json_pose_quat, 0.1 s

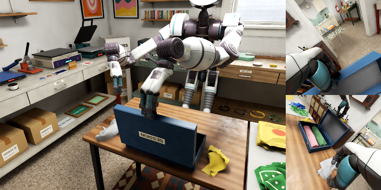R 761 -340 997, 1 0 -100, 83 56 1, 44, tips 21 26 153, 30 90 154, 6 90 154. L 1062 18 1085, 5 0 -100, -100 4 -5, 27, tips 21 -34 153, 30 -82 155, 6 -82 154. Base. Camera 1655 294 1456, -80 -42 -42, -45 89 -2
{"right": {"position": [0.761, -0.340, 0.997], "rotation": [0.003, 0.468, 0.884, 0.004], "gripper": 0.044, "thumb": [0.021, 0.026, 0.153], "index": [0.030, 0.090, 0.154], "middle": [0.006, 0.090, 0.154]}, "left": {"position": [1.062, 0.018, 1.085], "rotation": [0.019, -0.694, 0.719, -0.017], "gripper": 0.027, "thumb": [0.021, -0.034, 0.153], "index": [0.030, -0.082, 0.155], "middle": [0.006, -0.082, 0.154]}, "base": [0.000, 0.000, 0.000]}

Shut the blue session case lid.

{"left": {"position": [1.057, 0.018, 1.085], "gripper": 0.028, "middle": [0.006, -0.081, 0.154]}}
